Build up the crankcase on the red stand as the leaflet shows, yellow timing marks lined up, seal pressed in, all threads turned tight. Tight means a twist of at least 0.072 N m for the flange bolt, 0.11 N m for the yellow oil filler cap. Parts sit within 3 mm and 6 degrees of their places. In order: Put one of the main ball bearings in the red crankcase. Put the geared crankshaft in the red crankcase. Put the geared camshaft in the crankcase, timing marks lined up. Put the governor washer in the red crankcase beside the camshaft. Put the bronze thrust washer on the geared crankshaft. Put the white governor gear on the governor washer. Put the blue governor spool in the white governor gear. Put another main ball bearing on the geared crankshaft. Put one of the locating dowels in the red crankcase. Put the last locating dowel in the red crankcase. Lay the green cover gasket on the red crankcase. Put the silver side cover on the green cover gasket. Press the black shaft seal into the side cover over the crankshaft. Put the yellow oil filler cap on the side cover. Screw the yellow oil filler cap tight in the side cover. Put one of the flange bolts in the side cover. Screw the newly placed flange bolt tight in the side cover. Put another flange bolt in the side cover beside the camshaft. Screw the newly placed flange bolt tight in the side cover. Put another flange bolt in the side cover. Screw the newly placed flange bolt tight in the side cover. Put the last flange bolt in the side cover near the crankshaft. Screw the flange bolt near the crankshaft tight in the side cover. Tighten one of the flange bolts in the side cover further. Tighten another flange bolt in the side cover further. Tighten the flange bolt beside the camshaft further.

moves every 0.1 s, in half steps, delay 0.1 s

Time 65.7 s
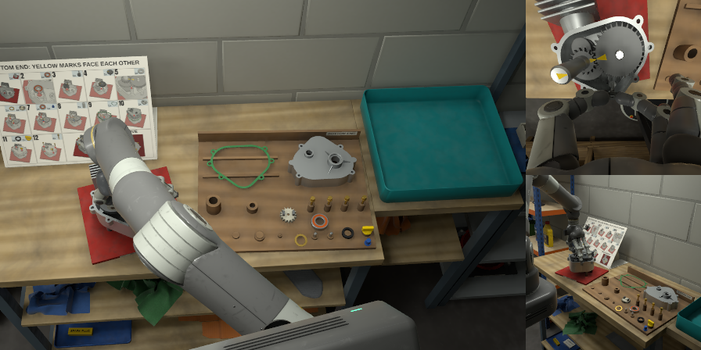C557 R437821432502600504600498505009t500481659i530600674m500514660r470600674e478708352

R501508502498500501500
R501514502495500503500
R501516502
R500516500
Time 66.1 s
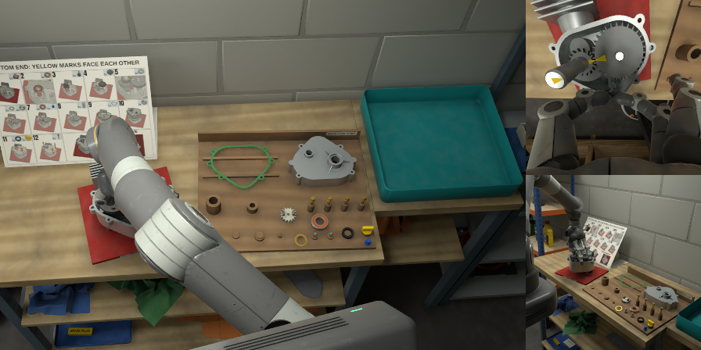C557 R437824432501600502600499505009t500481659i530600674m500514660r470600674e479709354

R500522500
R501530498
R501530498
R501526498
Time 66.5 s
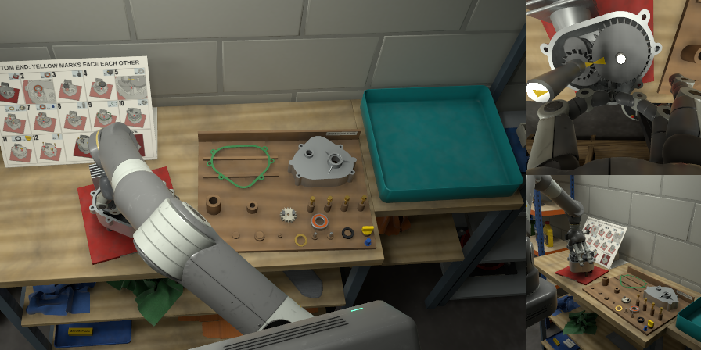C557 R437829432501600502600499505009t500481659i530600674m500514660r470600674e477712355

R500514500
R500504500
hold
hold
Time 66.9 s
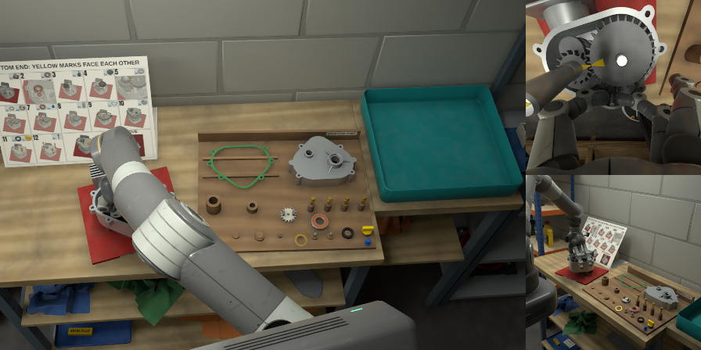C557 R437831432500600502600499505009t500481659i530600674m500514660r470600674e477713355

Rt500502499m500498499
Rt500500499m500499500
Rt500498500m500502500
Rt500497500m500503500
Rt500495500i500503498m500506500r500503498
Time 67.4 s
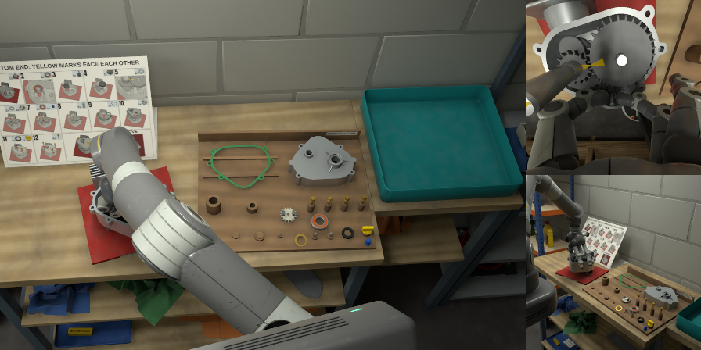C557 R437831432500600502600499505011t500480658i530600674m500514660r470600674e477713355

R500500500t500497500i500513492m500505500r500513492
Ri500516490r500516490
Ri500516489r500516489
R500494500i500512491r500512491
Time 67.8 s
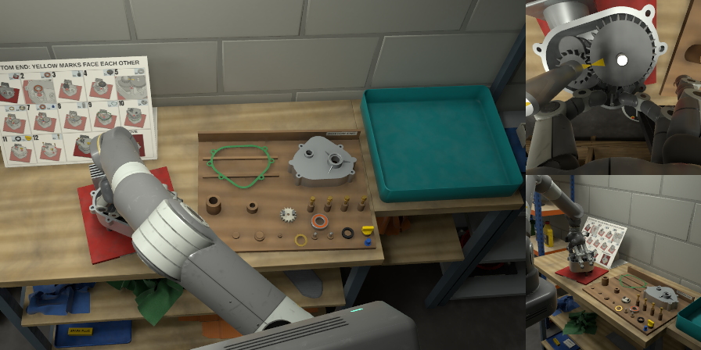C557 R437831432501600502600499505019t500477658i530614666m500520660r470614666e477713355

R500486500i500508493r500508493
R502474501t500501500r500505496
R502466501i500502498
R500464500i500505496
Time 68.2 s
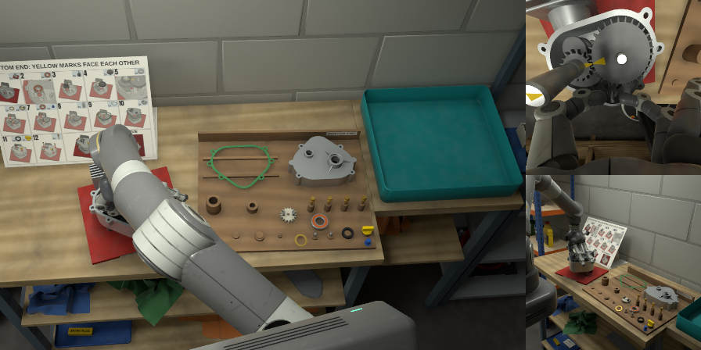C557 R437827432500600502600499505019t500477658i530620661m500520660r470624657e478710354

R500468500
R502478501i500503497
hold
R500498500
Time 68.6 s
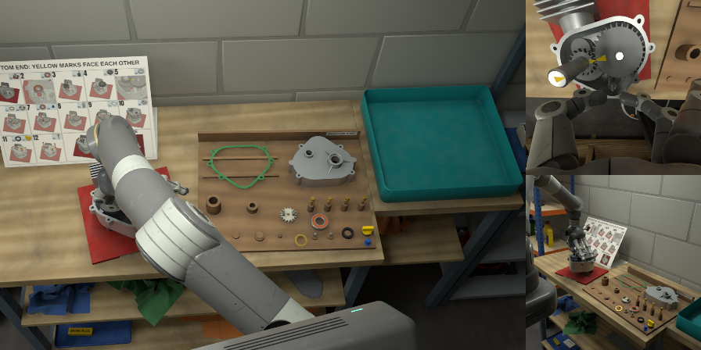C557 R437821432500600502600499505019t500478658i530625657m500520660r470624657e479708353

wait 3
R500500500
hold
hold
R516488500498508501500t500496500m500504500
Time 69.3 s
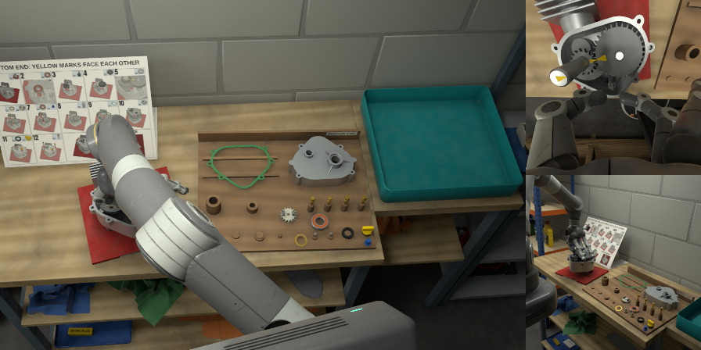C557 R437821432501600502600499505019t500478658i530625657m500520660r470624657e479708353

R535476499498516501500t500493500m500508500
R563476498499526504500m500507500
R585486494498536506500
R603492495498544506500
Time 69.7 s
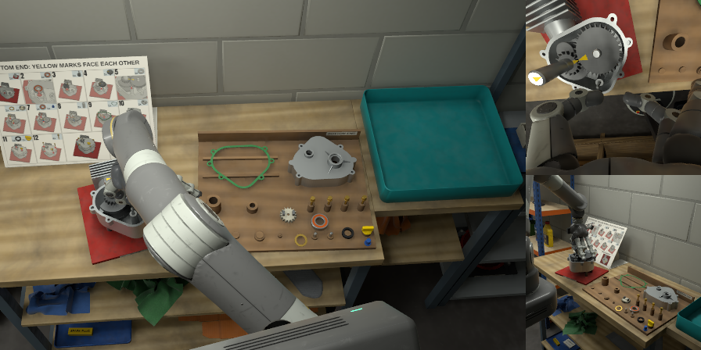C557 R450817432498600501599503486032t500472658i530625657m500527660r470624657e485700351

R615498496498548506500
R619500495498550508500t500499500
R620498493500552508500
R620498493500550506500e536468491
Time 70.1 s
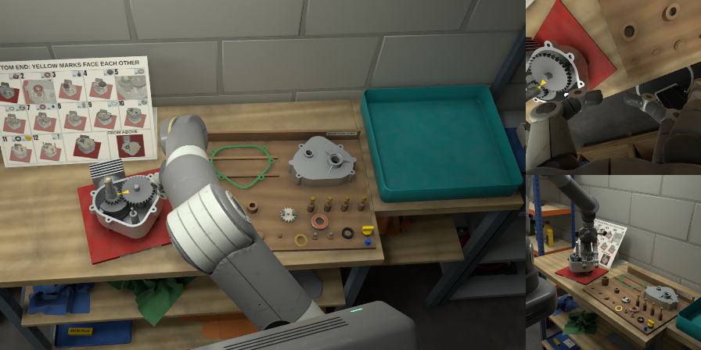C557 R476817431492600503586509449033t500471658i530625657m500528660r470624657e495691349

R620500493500550506500
R618500493502550507500
R620500493503552505500
R620500493503552505500
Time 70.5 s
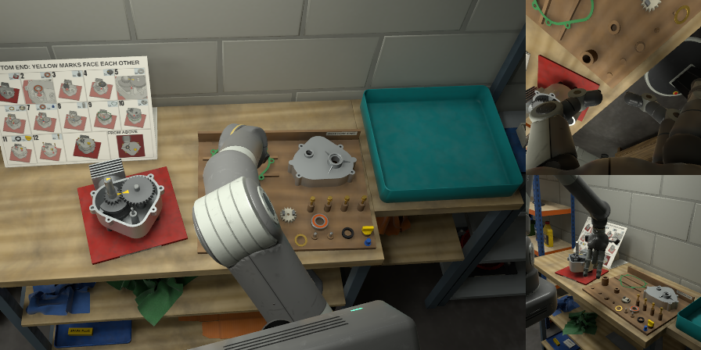C557 R502817430488599508559514420034t500471658i530625657m500528660r470624657e503685349

R618500493505550505500
R618502495505550504500
R616508494505550504500
R607532494505546504500
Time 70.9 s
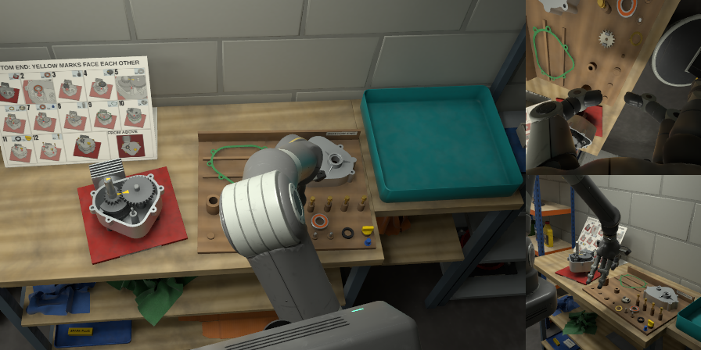C557 R528818429488598517523519405034t500471658i530625657m500528660r470624657e512681351

R593558494506540502500
R561584496504526501500
R530600496502512499500
R509596498501504498500
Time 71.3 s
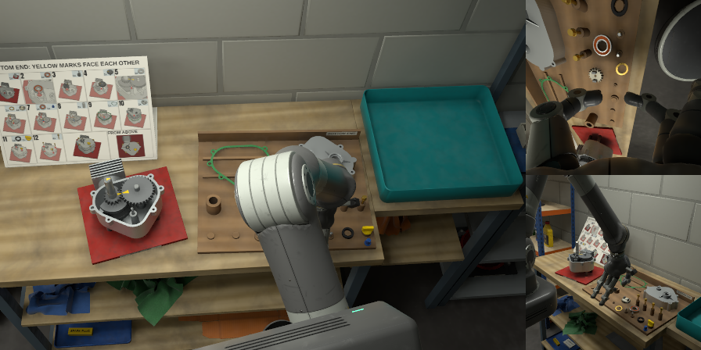C557 R543835428491597522502522402034t500471658i530625657m500528660r470624657e515688365

R501582498
R498560499
R496540499
R496520499
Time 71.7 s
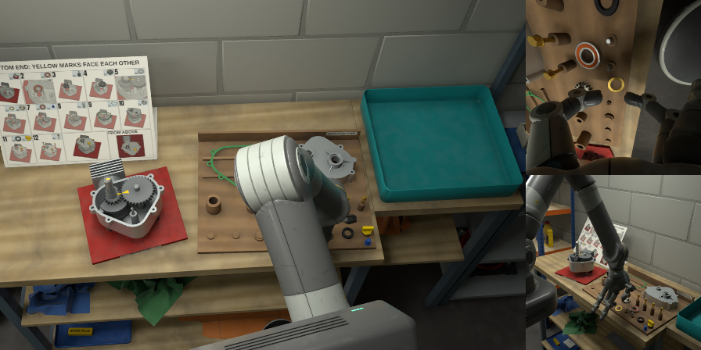C557 R543849428491597522501522402034t500471658i530625657m500528660r470624657e514697376

R498506499
hold
hold
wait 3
R501514502497500503500
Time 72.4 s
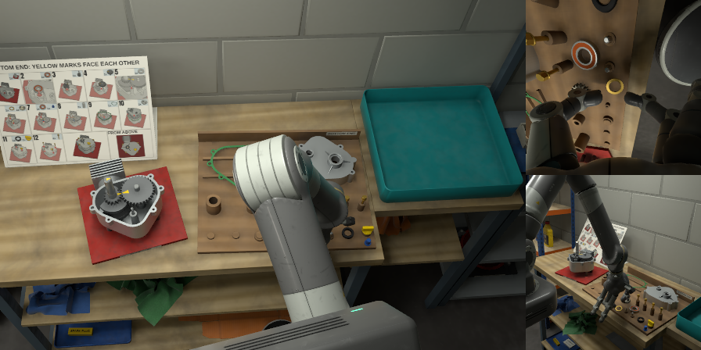C557 R543850428491597522502522402034t500471658i530625657m500528660r470624657e514697377

R503528503493500504500
R503528503e496528524
R501520504e494520515
R498512501e497512510
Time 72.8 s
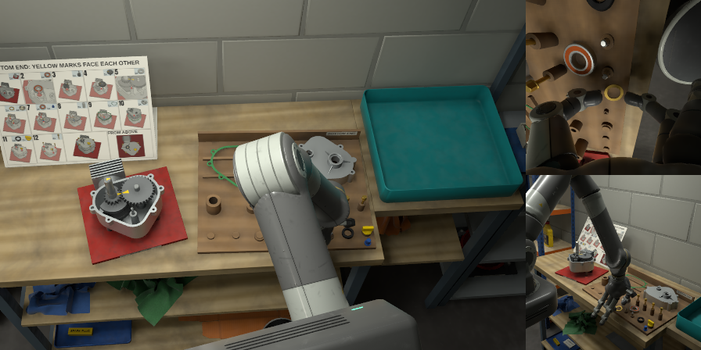C557 R543855428490598518501519402034t500471658i530625657m500528660r470624657e514703381

R499508502499500502500e500510508
Re501504504
hold
hold
Rt500505500m500496501
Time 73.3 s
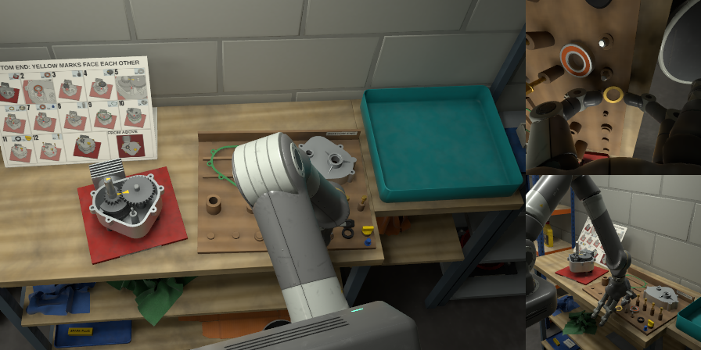C557 R543856428489598518501518402033t500471658i530625657m500527659r470624657e514703382

hold
Rt500505500m500496501
Rt500499500m500496501
Rm500496501
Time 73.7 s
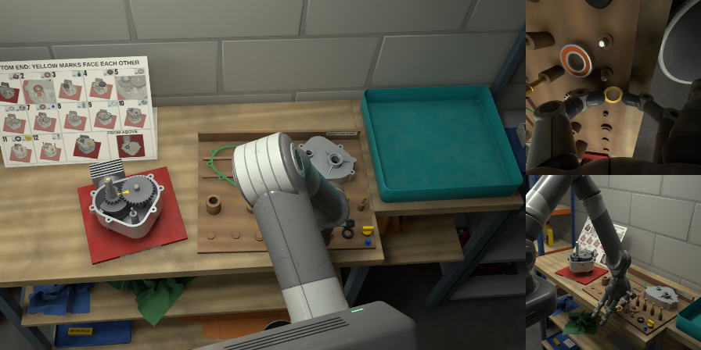C557 R543856428489598518501518402025t500475658i530625657m500523660r470624657e514703382

Rt500500499i500498501m500498499
Rt500502498i500493506m500498498r500496504
Ri500493506r500492507
Rt500504499i500492506m500496499r500491507
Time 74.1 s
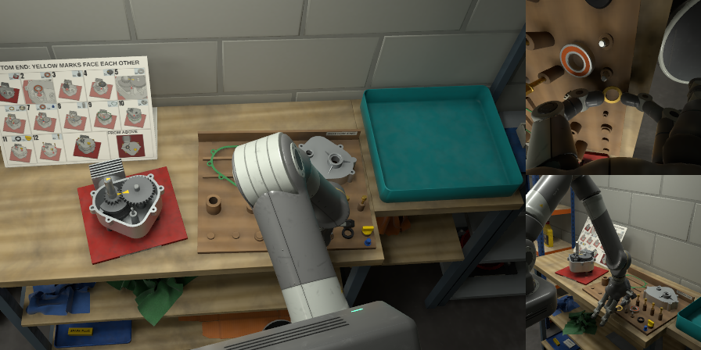C557 R543856428489598518501518402025t500474657i530620661m500522659r470621661e514704382

R500502500i500492506r500492506
Ri500492506r500494504
Ri500492505r500493505
Rt500503499i500492505r500492505
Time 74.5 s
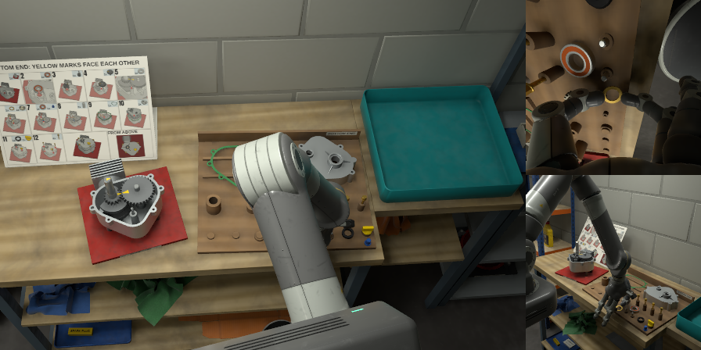C557 R543856428489598518501518402024t500474657i530610668m500522659r470611668e514703382

Ri500492505
R500500500i500493504r500496502
R500496500r500496502
R500490500
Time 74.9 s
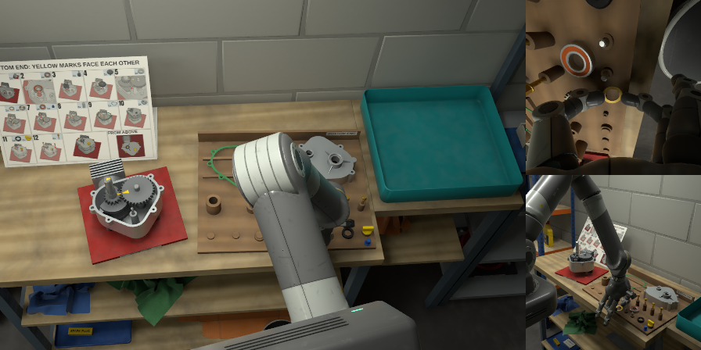C557 R543856428489598518501518402024t500474657i530601673m500522660r470604672e514703382

R500486500r500496502
R500484500m500495498
R500480500
R500482500
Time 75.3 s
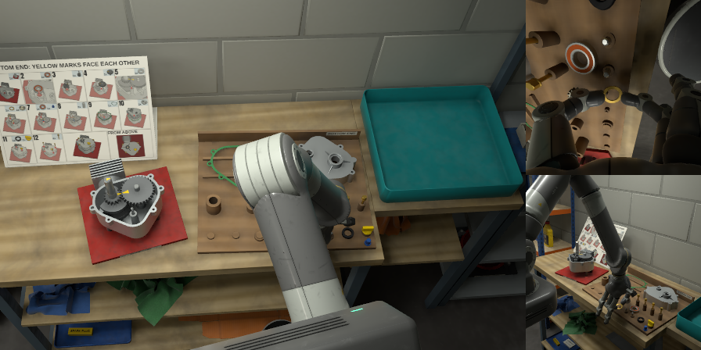C557 R543852428489598518501518402024t500475657i530601673m500522660r470601674e514700380

hold
hold
hold
hold
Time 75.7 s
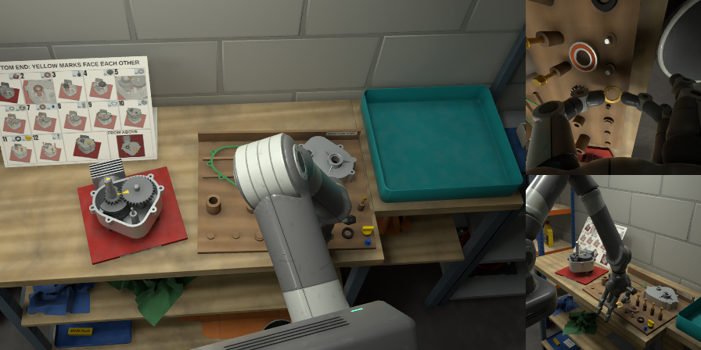C557 R543851428489598518501518402024t500475657i530601673m500522660r470600674e514700379

R501476498
R500450500
R500426500
R500408500
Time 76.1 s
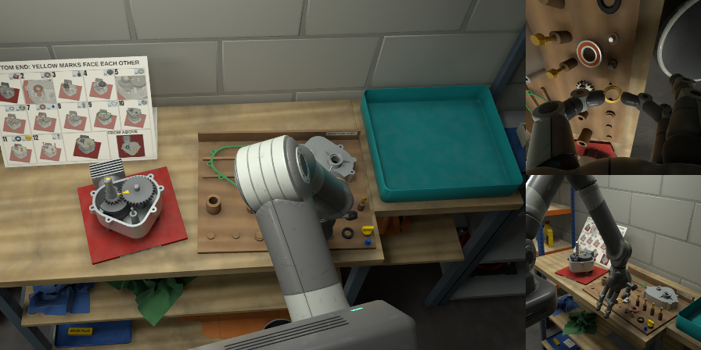C557 R543841428489598518501519402024t500475657i530600673m500522660r470600674e515693372

R500390500
R498378499
R491376502498498499500
R478382504499494498500
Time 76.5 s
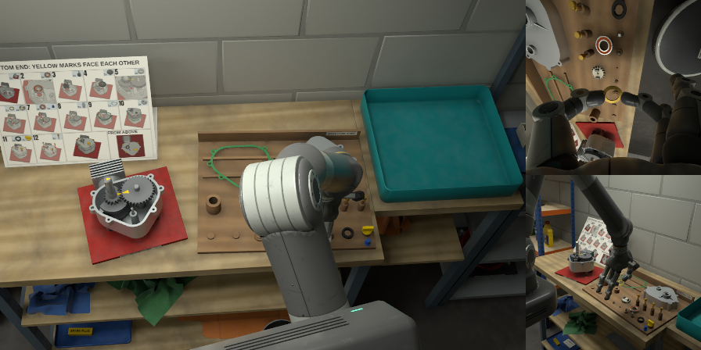C557 R542815428489598519502519402024t500475657i530600674m500522660r470600674e517679352

R446402508497486497500
R414428512493478496500
R390460518491472494500
R374488520493468494500
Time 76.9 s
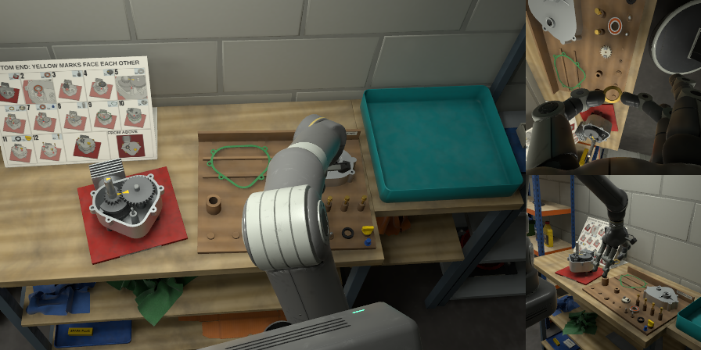C557 R525799430489599513517515403024t500475657i530600674m500522660r470600674e515676341

R371500519493466496500
R373500517493468496500
R373500517493468494500
R371500517495466495500
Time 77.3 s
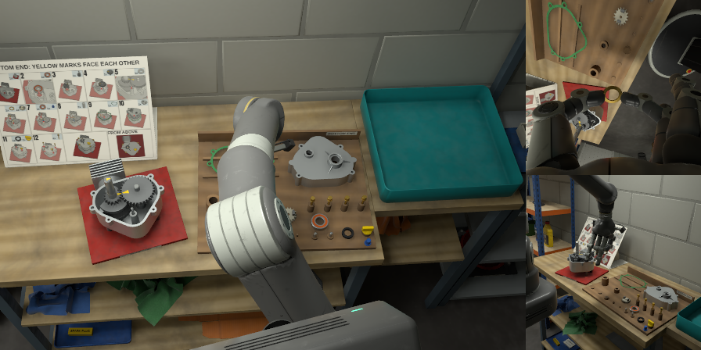C557 R497799434492600506541508409024t500475657i530600674m500522660r470600674e502683343

R374500515495466495500
R375500516497468495500
R374502515498468493500
R374502515498468493500
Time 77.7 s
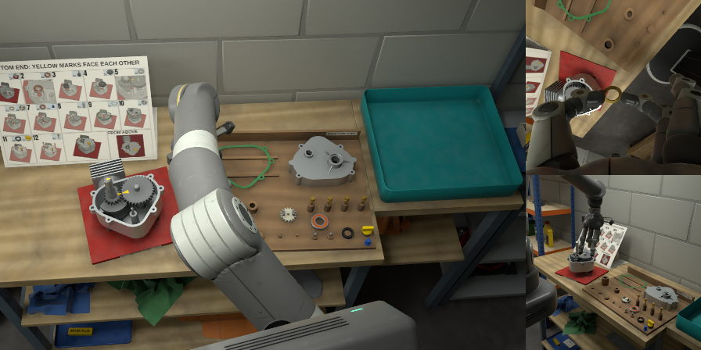C557 R469799437497600501563503423024t500475657i530600674m500522660r470600674e491693347

R373500517498468493500
R377500516497468495500
R382502516499470496500
R386504515500470494500
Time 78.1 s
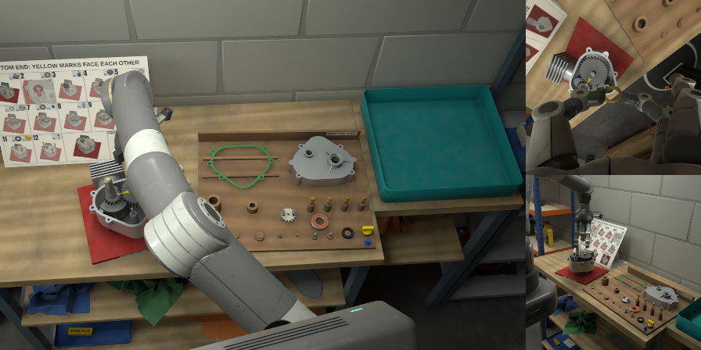C557 R442799440503600499580497440024t500475657i530600674m500522660r470600674e481707354

R399510514501474496500
R414518512501478498500
R450528507501486498500
R482536504
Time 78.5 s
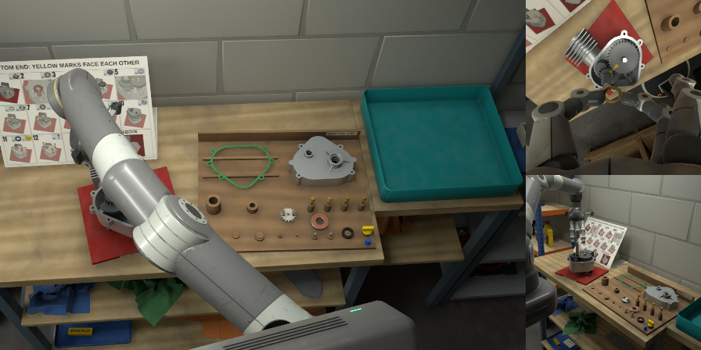C557 R423803442508600499589492454024t500475657i530600674m500521660r470600674e475724363

R499524502t500503500m500495498
hold
R500500500
R500500500
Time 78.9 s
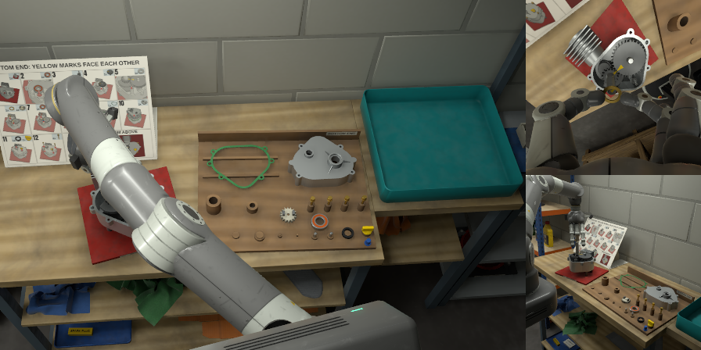C557 R423806443507600499589493454023t500475658i530600674m500521660r470600674e474725363

hold
hold
hold
R501504502501500504500
R503510503502500509500
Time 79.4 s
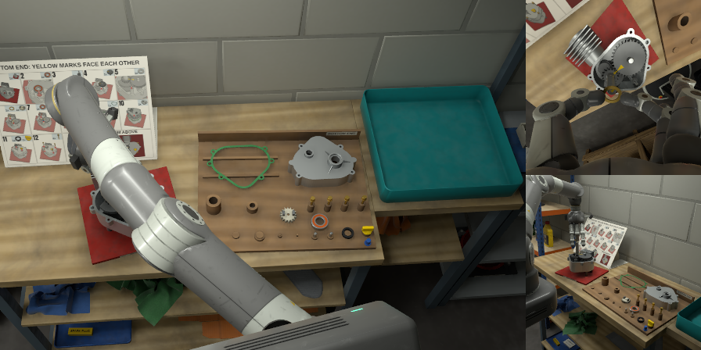C557 R423807443506600500589495454023t500475659i530600674m500521660r470600674e474724362

R504512501
R502512501501500502500
R498522499
R500530500
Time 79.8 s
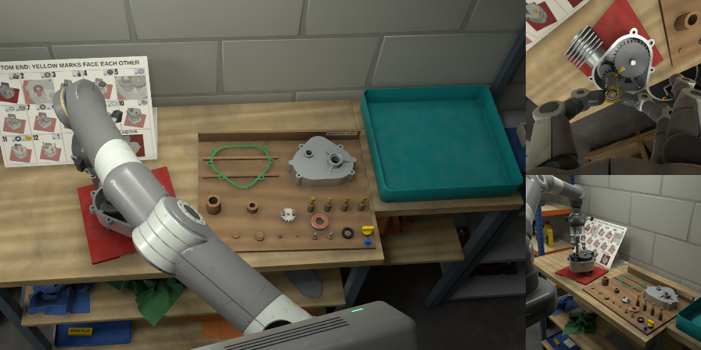C557 R423810443503600500589498454023t500475659i530600674m500521660r470600674e475723362

R502538501
R500542500
R500542500
R500536500
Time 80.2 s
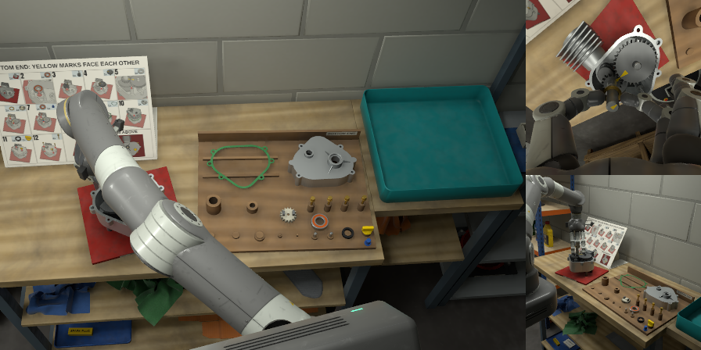C557 R423820443503600500589497454023t500475659i530600674m500521660r470600674e473726362

R500522500
R500514500
R500512500
R502514501
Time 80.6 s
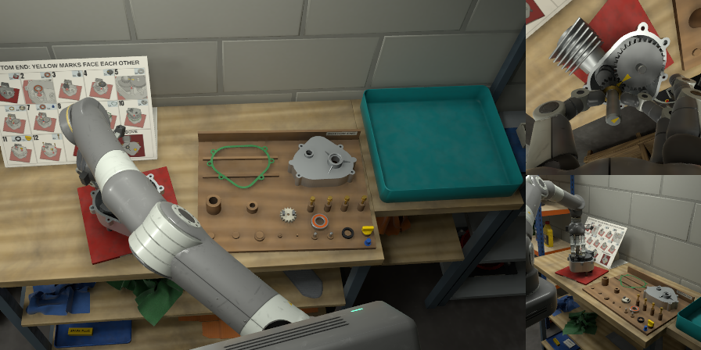C557 R423824443503600500589497454023t500475658i530600674m500521660r470600674e473728363

R502518501
R500522500
R500514500
hold
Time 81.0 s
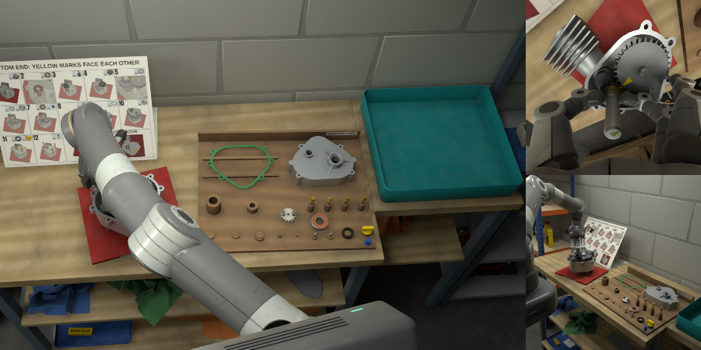C557 R423827443503600500589497454023t500475658i530600674m500521660r470600674e472730363

hold
Rt500501499m500497499
Rt500500499m500500501
Rt500498500m500502500
R500500500t500497500m500503500
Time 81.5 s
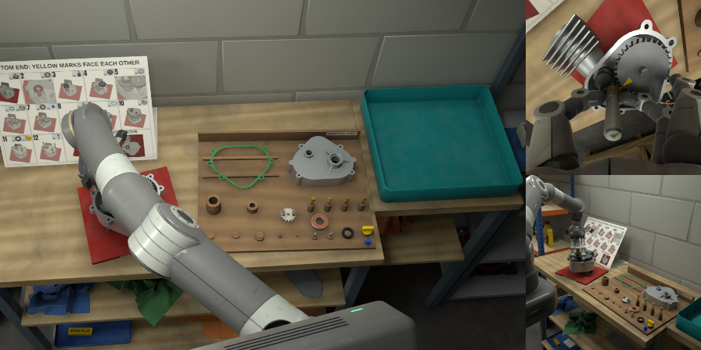C557 R423827443503600501589498454023t500475658i530600674m500521660r470600674e472729363

Rt500495500m500505499
Rt500495501i500507496m500505500r500507496
Rt500496500i500515491r500515491
Ri500518488r500518488
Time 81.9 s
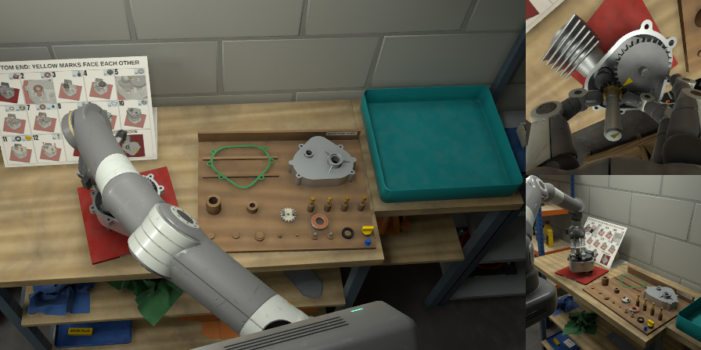C557 R423827443503600501589498454033t500470658i530604672m500527660r470604672e472729363

Ri500514490r500515489
Rt500501500i500510492r500510492
R500492500t500501500r500506495
R500482500i500504497
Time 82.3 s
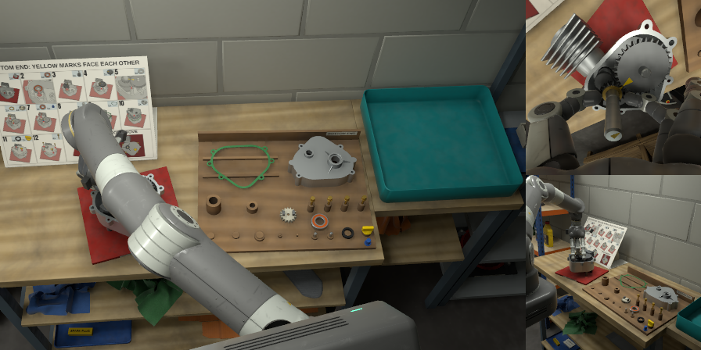C557 R423827443503600500589497454035t500469658i530622659m500527660r470622659e472729363

R500464500
R502450499r500501499
R502438499
R500432500
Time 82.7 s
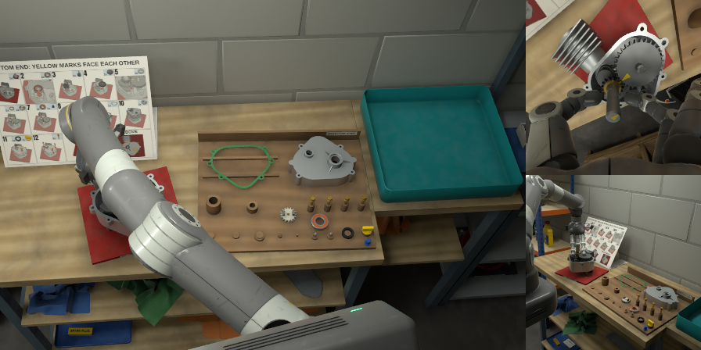C557 R423819443503600501589498454034t500470658i530625657m500528660r470624657e474724362

R500436500
R502450501
R502470501
hold
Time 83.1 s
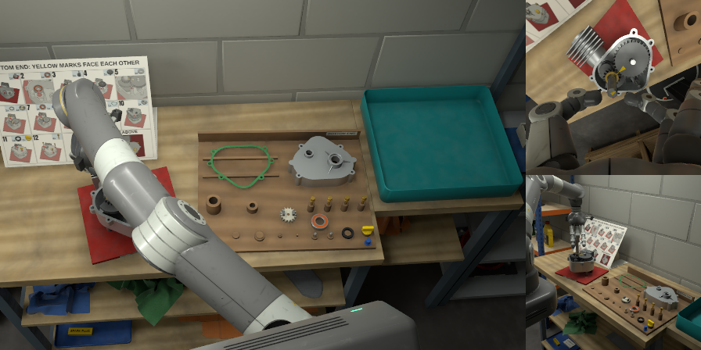C557 R424806443503600501589498454034t500470658i530625657m500528660r470624657e475721361

hold
hold
hold
hold
hold
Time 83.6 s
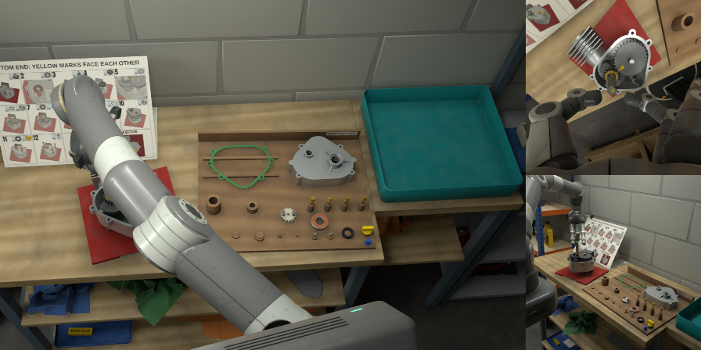C557 R423806443503600501589497454034t500470658i530625657m500528660r470624657e475721361

hold
R515484500500502500500t500495500m500505500
R535470501500506500500
R564470503499514502500
R588482503499520502500m500502500
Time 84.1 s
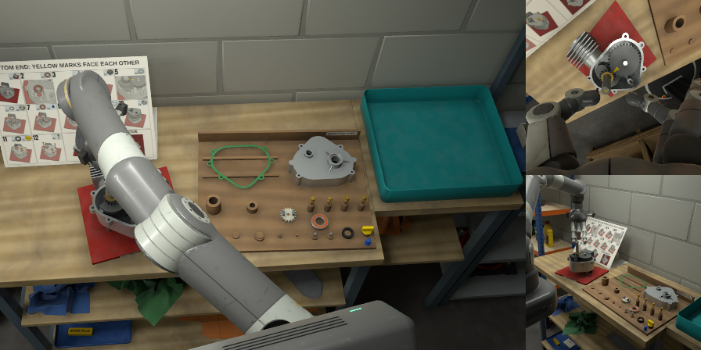C557 R431801443502600500586498449043t500466658i530625657m500532660r470624657e478714359

R607492502500524500500e525446476
R620496502498526499500e527452478
R626498503498528499500
R627500506500528500500
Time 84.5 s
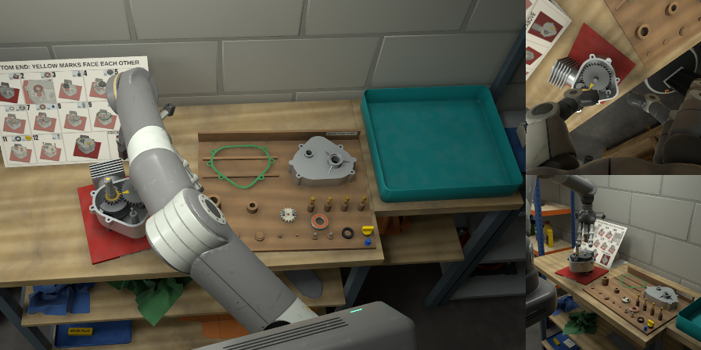C557 R456800444501600500575499433044t500465658i530625657m500533660r470624657e485702354

R627500506501526498500
R623498504501526498500
R623500504498528499500
R625500505498528499500
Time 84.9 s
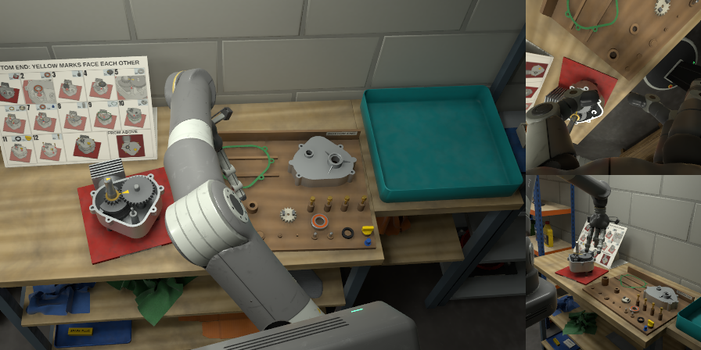C557 R484800445501600500559499419045t500465658i530625657m500533660r470624657e493695354

R625500505500528500500
R624500503500526500500
R626500503500526500500
R623506504501528498500
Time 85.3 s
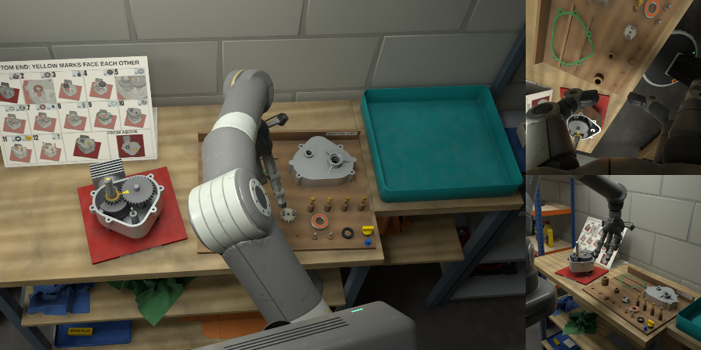C557 R512800446499600500541500409045t500465658i530625657m500533660r470624657e501691357

R615528504501526498500
R599556502500522500500
R568588502500514500500
R533610501501508498500
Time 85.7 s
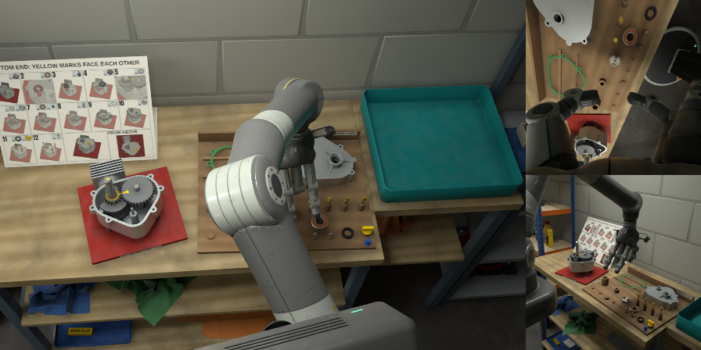C557 R534812447499600499525500403045t500465658i530625657m500533660r470624657e505694367

R510620501
R500618500
R498604499
R498588499
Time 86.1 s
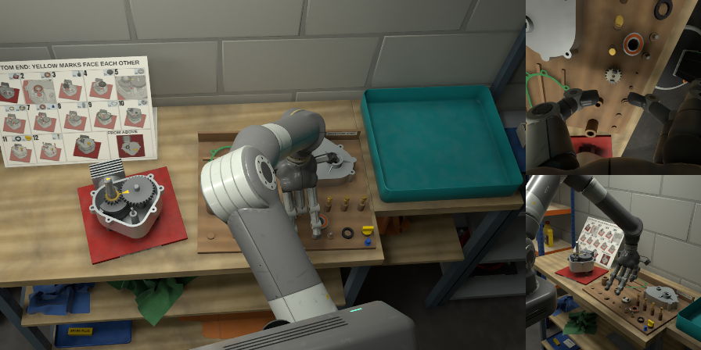C557 R535837447500600499524499403045t500465658i530625657m500533660r470624657e502707378

R496566499
R496544499
R498522499
hold
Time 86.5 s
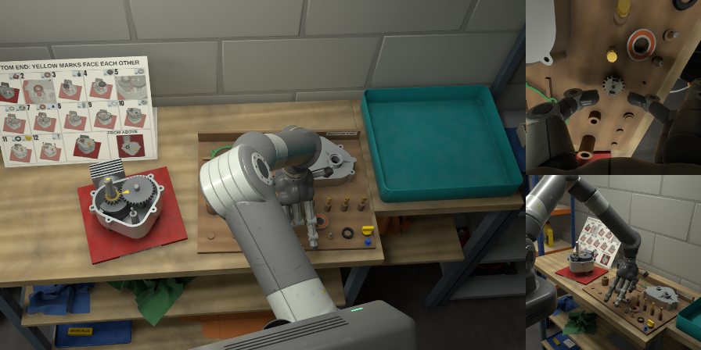C557 R535848447500600500524500403045t500465658i530625657m500533660r470624657e501713382

hold
hold
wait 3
R502516499499500502500
R503532497
